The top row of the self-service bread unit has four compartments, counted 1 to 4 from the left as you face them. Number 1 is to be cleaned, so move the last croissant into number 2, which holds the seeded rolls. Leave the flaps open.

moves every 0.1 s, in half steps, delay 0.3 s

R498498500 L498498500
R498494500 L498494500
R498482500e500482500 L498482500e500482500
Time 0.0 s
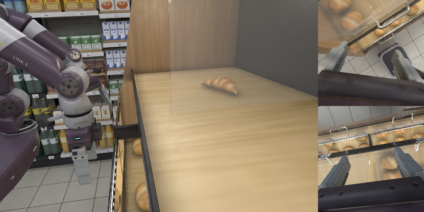C521 R449588366499600500485500599094e393492358 L435579460541590484446510417094e359487450

R498464500e500464500 L498464500e500464500
R498452500e498456500 L498452500e498456500
R496448500e496456500 L498448498e494458497
R498452500e496458500 L498450498e496458498
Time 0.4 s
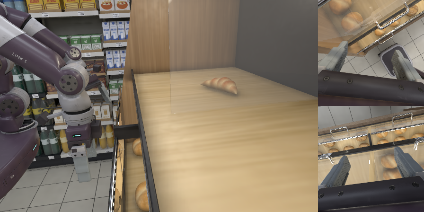C521 R449585367499600500485500599094e393490358 L435577461541590484446510417094e359486450

R498458500e500460500 L498456500e500458500
R498458500e500460500 L498460500e500460500
R500460500e500460500 L498462500e502460500
R498472498e506462501 L498470500e508460503
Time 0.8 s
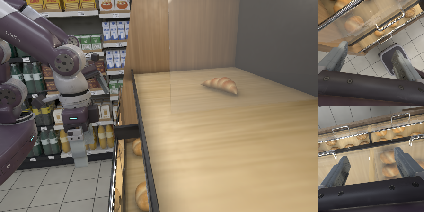C521 R449575367499600500485500599094e392481358 L435566460541590484446510417094e358476450

R498486498e506476501 Le508476503
hold
hold
hold
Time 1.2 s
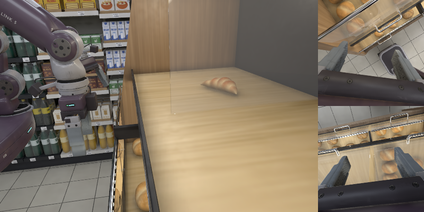C521 R449568366499600500485500599094e393471358 L435559460541590484446510417094e360467450

hold
R492484499493490491500
R486470497486478483500
R484456499478466478500
R486448501472458475500
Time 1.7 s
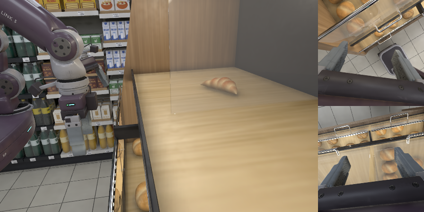C521 R449568366499600500485500599094e393472358 L435559460541590484446510417094e359467450

R495440506468454473500
R507438511465450471500
R518440518462448472500
R528442525464448475500
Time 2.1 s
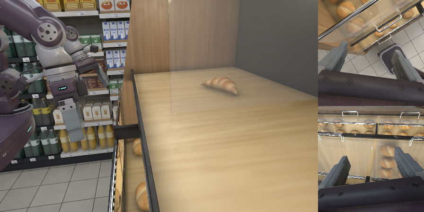C521 R447560366516598487464519591094e380468358 L435559460541590484446510417094e360467450

R535444533464448475500e488494499
R540448542462448474500e498494504
R546454548460448476500e509498511
R547458553460450476500e515504515
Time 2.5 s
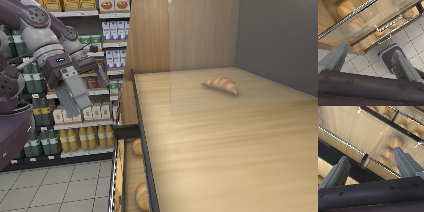C521 R452546371547584473439553558094e370467356 L435559460541590484446510417094e360467450

R551460557460452476500e518504520
R552462563456452476500e524504526
R554464567454452476500e527506533
R556468569454454478500
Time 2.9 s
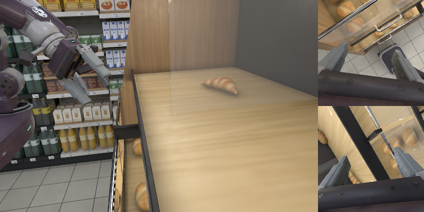C521 R460537380568568472435573520094e372467358 L435560461541590484446510417094e360466450

R561474574452456479500
R569480581448458479500
R577490582447464483500
R585500578447470489500
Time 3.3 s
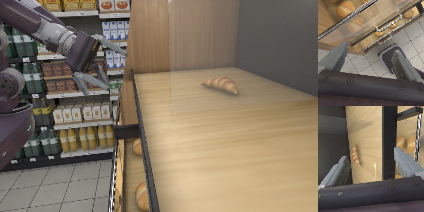C521 R474528397588545482452581466094e381469367 L435559461541590484446510417094e360466450

R594510567446478495500
R601518554446482499500
R607520536447484505500
R607518520449486509500
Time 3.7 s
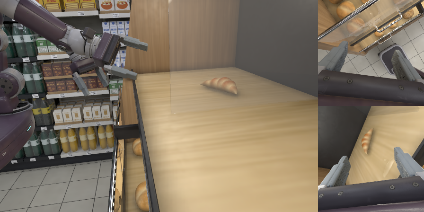C521 R489527412594532490471566431094e391474377 L435559461541590484446511417094e360466450

R600514505455486512500
R591508496461486510500
R577502491469488509500
R563502490475490508500
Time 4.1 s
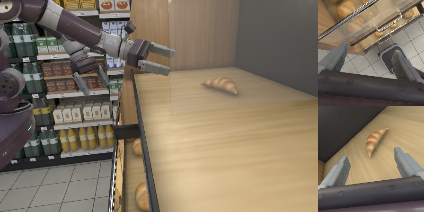C521 R512531422594532489479533408094e408485388 L435560461541590484446510417094e360466450

R547502490481492506500
R533502489486494505500
R519502490
R507500495498498500500
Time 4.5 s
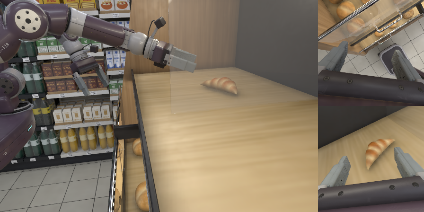C521 R529532422592536489486507401094e419496390 L435559461541590484446510417094e360466450

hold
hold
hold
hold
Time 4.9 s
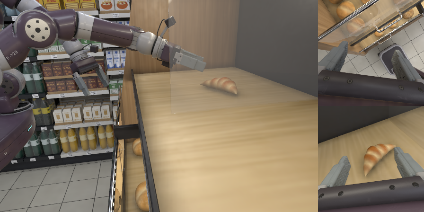C521 R534533421592538489488500401094e423500391 L435560461541590484446510417094e360466450

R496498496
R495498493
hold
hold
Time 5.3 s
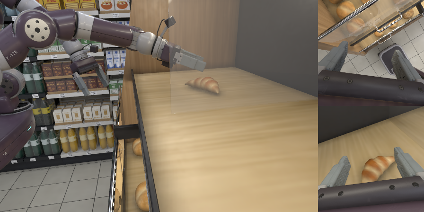C521 R534533421592538489489500401094e423500390 L435559461541590484446510417094e360466450

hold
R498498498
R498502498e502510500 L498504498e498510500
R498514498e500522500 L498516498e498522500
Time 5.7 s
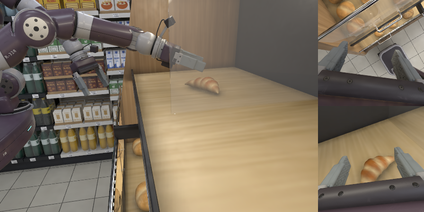C521 R533533421592538489489500401094e422499390 L435559461541590484446510417094e360466450

R498528498e500534500 L498528498e500534500
R498532498e500538500 L498532498e500536500
R496528498e500532500 L498526498e500530500
R496512498 L498512498e500516500
hold
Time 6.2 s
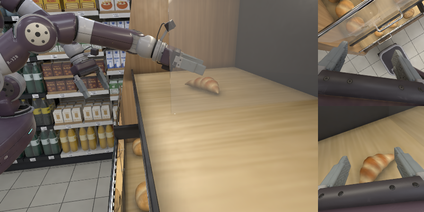C521 R534537421592538489489500401094e423505390 L435564461541590484446510417094e359472450

hold
hold
hold
R496504500502502504500
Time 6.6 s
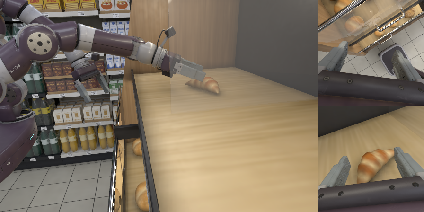C521 R534540421592538489489500401094e422507390 L435567461541590484446510417094e359474450

R492510503503506510500
R487518507503506514500
R485526507503506514500
R486530503
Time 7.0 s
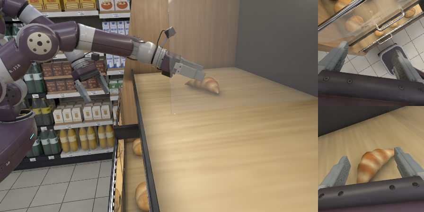C521 R533540421592539489488500401094e423508390 L435567461541590484446510417094e359474450

R488532499500502502500
R492526497
R496518498
R498508498
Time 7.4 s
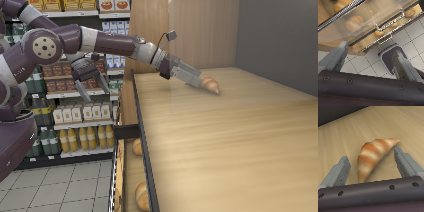C521 R531546423587547486484500401094e423510392 L435567461541590484446510417094e359474450

hold
hold
R497496488
R494492475
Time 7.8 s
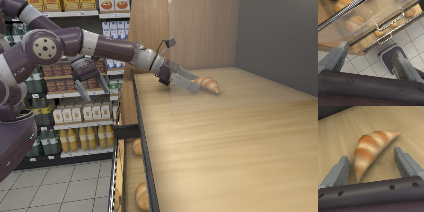C521 R530550423587547485483500401094e423511393 L435567461541590484446510417094e359474450

R493490465
R490494461
R490496459
R492498457
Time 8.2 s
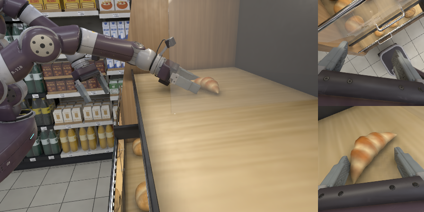C521 R530549419587547485484500401094e422507390 L435567461541590484446510417094e359474450

R492498459
R492498461
R491498463
R493498469
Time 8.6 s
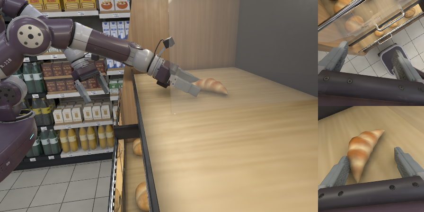C521 R529549411587547486484500401094e421503386 L435567461541590484446510417094e359474450

R494498479
hold
hold
hold
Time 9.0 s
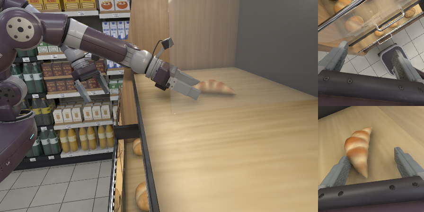C521 R527549405587547486484500401094e419499382 L435567461541590484446510417094e359474450

hold
hold
R496496500
hold
R498498500
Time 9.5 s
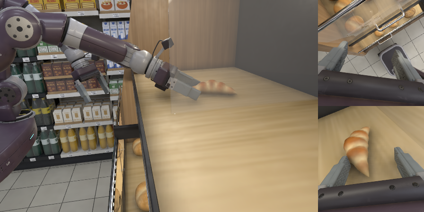C521 R527549404587547486484500401094e419499382 L435567461541590484446510417094e359474450

hold
hold
R512498505500502502494
R525496510502504504500
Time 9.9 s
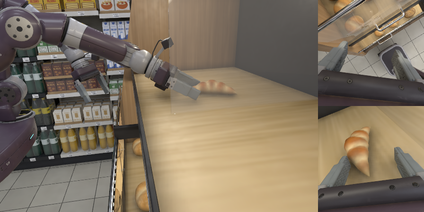C521 R527549405587547486483500401094e419499382 L435567461541590484446510417094e359474450

R537498515501504506500
R543498518501504506500
R538498520501502506500
R531498515502502504500
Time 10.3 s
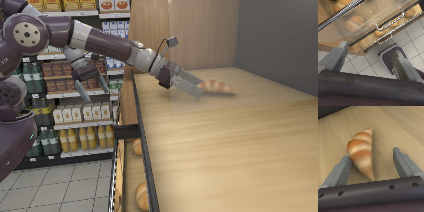C521 R531549406586549484481500402088e421502384 L435567461541590484446510417094e359474450

R519500508500502502500
R512504503500500500500
hold
hold
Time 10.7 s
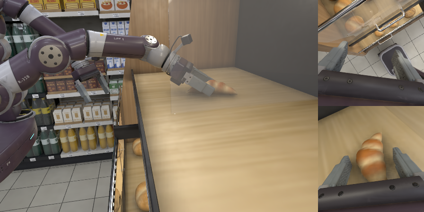C521 R540549410583553482479500402088e429515388 L435567461541590484446510417094e359474450

hold
R498500498500500500475
hold
hold
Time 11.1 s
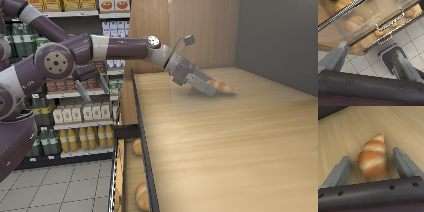C521 R541550411583553482479500402088e431519389 L435567461541590484446510417094e359474450

R496496498
hold
hold
hold
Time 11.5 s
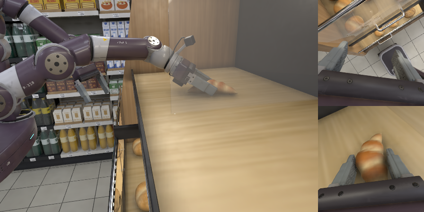C521 R541550411583553482479500402063e432520389 L435567461541590484446510417094e359474450

R498498498500500500497
hold
R496498498500500500497
R496498498
hold
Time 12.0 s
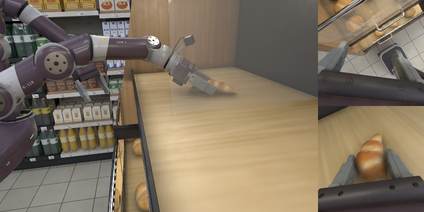C521 R541550411583553482479500402060e432519389 L435567461541590484446510417094e359474450

hold
R498498498500500500497
hold
R496498498
